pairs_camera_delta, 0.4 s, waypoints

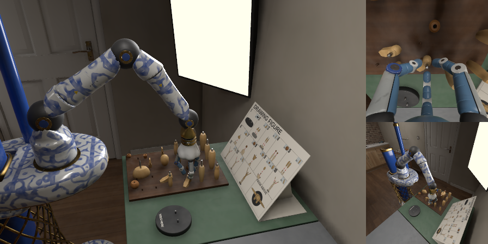R 24 209 1204, 1 87 49, 95 15 -29, 25, tips 0 -20 147, 18 10 147, -18 10 147. Base. Camera 828, -2 -87 -49

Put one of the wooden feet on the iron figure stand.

position x=+1 y=+13 z=+7 rotation rx=+0.0 ry=-0.2 rz=-0.1 grip=-25 thumb thumb_x=+0 thumb_y=+8 thumb_z=-1 index index_x=-8 index_y=-4 index_z=-2 middle middle_x=+8 middle_y=-4 middle_z=-1 | base forward=+0 left=+0 turn_left=+0.0
